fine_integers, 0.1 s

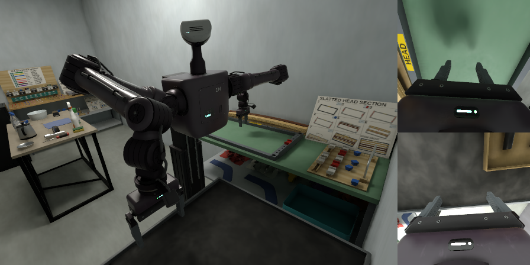R 387 -475 1042, 0 0 -100, 0 -100 0, 110. L -73 530 875, 2 0 -100, 1 -100 0, 60. Base. Camera 732 -625 1441, -69 60 -40, 68 72 -9
38703,-47508,104200,31415,6,-35,11000,-7302,53007,87536,-31399,-98,-361,6014,0,0,0

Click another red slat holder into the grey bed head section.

38707,-47523,104209,31430,6,-17,11000,-1145,53348,87603,-31429,-91,-389,6014,11,-3,-6
